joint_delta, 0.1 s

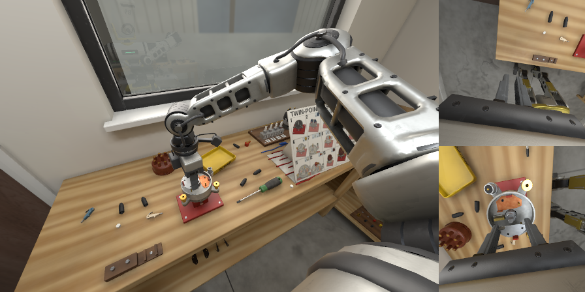R joints 111 26 -120 103 -75 66 156, 426 -94 140, 0 1 -100, -100 -5 0, 52. L joints 129 74 -106 123 -69 102 45, 329 300 290, 0 -1 -100, -9 -100 1, 14. Torso joints 479. Base. Head -27 38. Camera 117 -39 505, 71 -35 -61, -45 -89 0

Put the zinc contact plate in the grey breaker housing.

R491499497496497495498490
